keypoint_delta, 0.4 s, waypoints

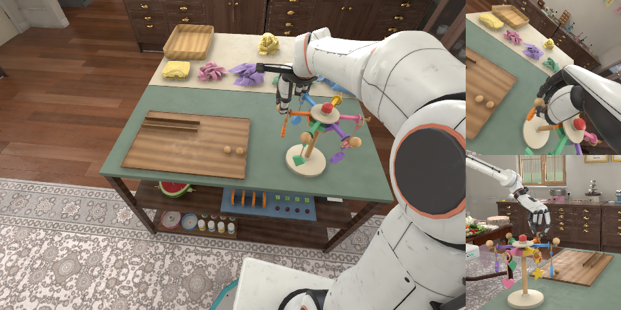R 171 512 615, -1 100 0, 14 0 99, 18, tips 22 47 176, 34 89 178, 8 83 176, -14 59 80, -31 59 73. Base. Camera 1588, 0 79 62, 100 0 0

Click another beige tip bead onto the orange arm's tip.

R500511499501500515497500485t503533487i497482494m499486494r500502499l500500499 B500500500
